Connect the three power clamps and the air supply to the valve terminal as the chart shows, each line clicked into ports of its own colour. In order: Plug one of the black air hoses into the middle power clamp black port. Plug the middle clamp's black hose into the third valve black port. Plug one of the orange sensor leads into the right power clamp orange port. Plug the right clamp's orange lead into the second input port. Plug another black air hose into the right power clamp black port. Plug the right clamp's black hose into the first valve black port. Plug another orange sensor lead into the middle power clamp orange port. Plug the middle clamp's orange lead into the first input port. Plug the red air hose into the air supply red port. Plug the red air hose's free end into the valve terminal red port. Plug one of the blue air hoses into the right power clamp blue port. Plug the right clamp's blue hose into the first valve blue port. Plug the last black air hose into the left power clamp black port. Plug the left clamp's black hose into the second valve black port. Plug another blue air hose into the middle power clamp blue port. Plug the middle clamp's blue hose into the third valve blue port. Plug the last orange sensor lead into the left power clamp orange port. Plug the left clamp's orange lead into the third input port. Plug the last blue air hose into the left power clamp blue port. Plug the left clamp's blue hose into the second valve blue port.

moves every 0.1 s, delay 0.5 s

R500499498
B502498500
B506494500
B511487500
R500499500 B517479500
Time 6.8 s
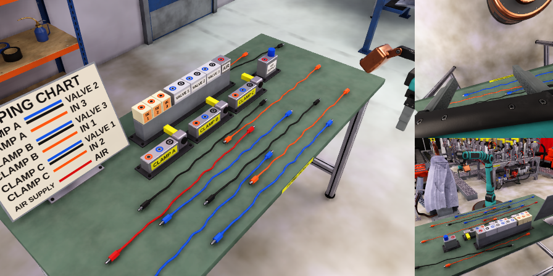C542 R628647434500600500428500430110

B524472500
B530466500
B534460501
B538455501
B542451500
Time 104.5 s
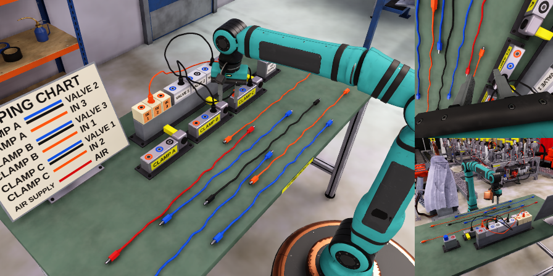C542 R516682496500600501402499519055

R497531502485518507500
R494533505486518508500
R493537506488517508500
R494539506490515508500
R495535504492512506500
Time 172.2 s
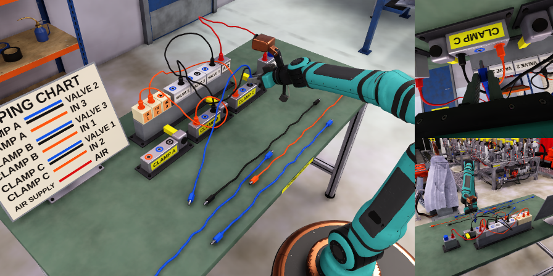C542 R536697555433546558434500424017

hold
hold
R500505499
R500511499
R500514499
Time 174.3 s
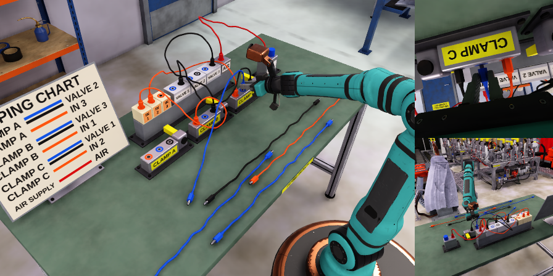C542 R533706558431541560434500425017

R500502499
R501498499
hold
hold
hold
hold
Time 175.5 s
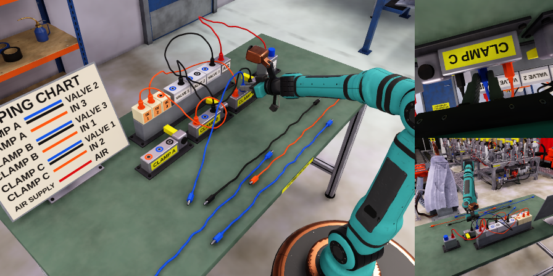C542 R532707558432542559434500425017

R515479486499500499500
R524467478498500497500
R529460471496500495500
R529459467494501493500
R527463465492502491500
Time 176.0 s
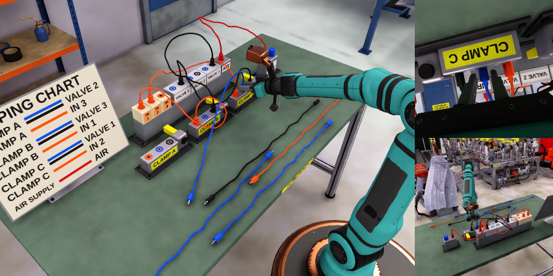C542 R533707558432542559434500425028

R521471462490504489500
R516478458489506488500
R510486454488508488500
R504492450488511488500
R500499445487512488500
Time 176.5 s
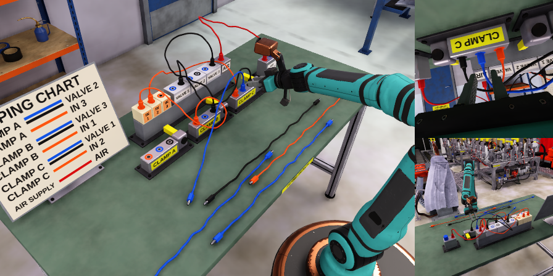C542 R542694548434549557434500425028

R496504440486514488500
R494506437485515488500
R491507436484516488500
R489508435484516489500
R485509435483516489500
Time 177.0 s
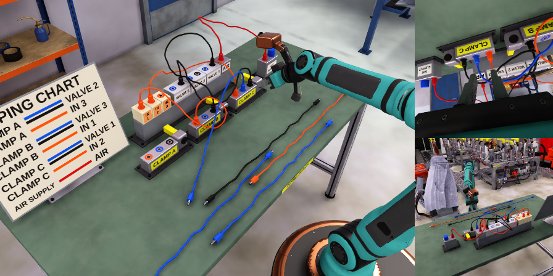C542 R547687530449567554427499431028

R481510436482516490500
R476510437481516491500
R472511439481515492500
R469511439480515493500
R467511440480515494500
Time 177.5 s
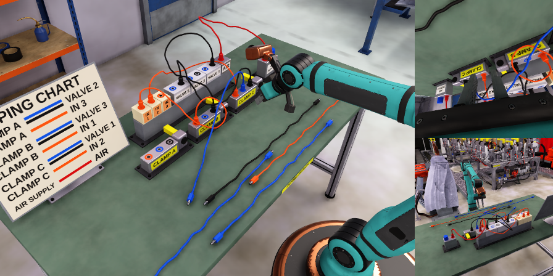C542 R543690505471584547415500448028

R466511440479515494500
R465511440479515495527
R464511441479515496500
R462511443479516497500
R459511446478516498500
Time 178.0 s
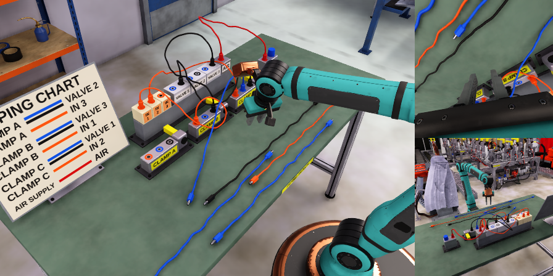C542 R533694481490595529405500468028

R455511450478516499500
R451510454478515501500
R448511456479515501500
R446512458479515503500
R445514460479516503500
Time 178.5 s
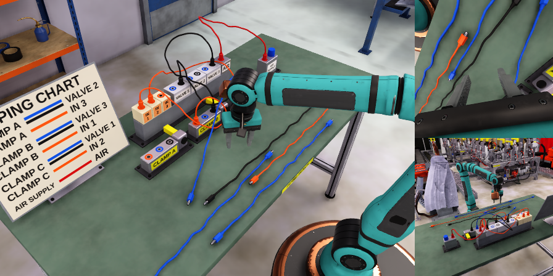C542 R519699458500600504401500490055

R449519464480515504500
R455523470483513504500
R467522478487509503500
R478517485491506503500
R488510492
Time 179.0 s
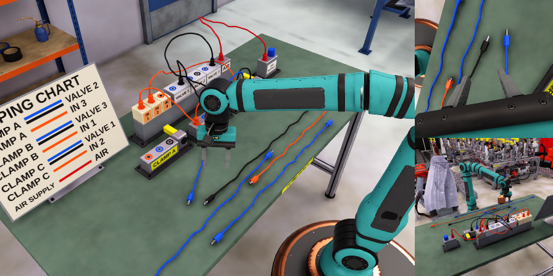C542 R499704440498597476401500511055

hold
R499501499499501501500
hold
R501499500
hold
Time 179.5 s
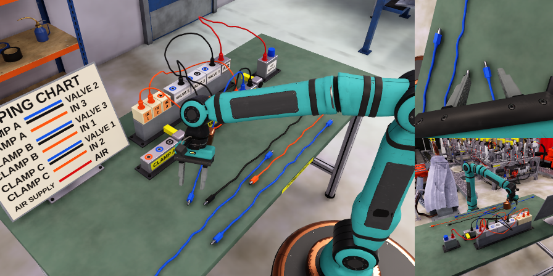C542 R484712429490591459403501525055

hold
hold
hold
R501498500
hold
hold
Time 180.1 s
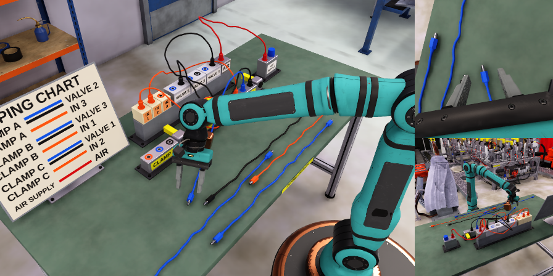C542 R483713429488590458404500526055

R503503502500499500469
R504507503
R505513504
R504517504500499500500
R503518503
R502518502500499500500
R502515501
R502513500
R501509500
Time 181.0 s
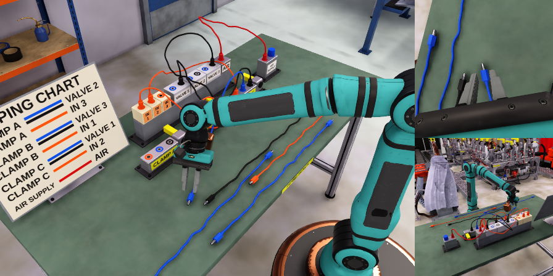C542 R484716430489590458403500525024

R501506500
hold
hold
hold
R501499500500500500476
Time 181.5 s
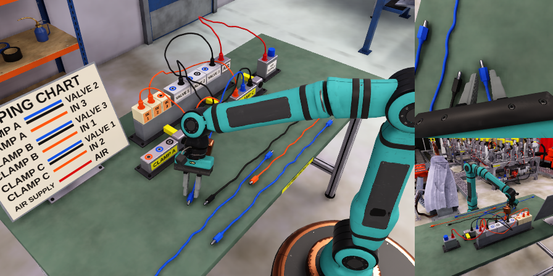C542 R485723430489590457403500524024

hold
hold
hold
hold
hold
R502491501501499500500
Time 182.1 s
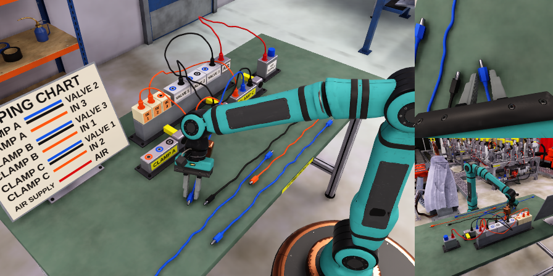C542 R485724430490590457403500525017

R503482504503498500500
R504464509506496499500
R505450514510493498500
R507440520514490498500
R509436524517488497500
R510436527519487498500
R510437528520486498500
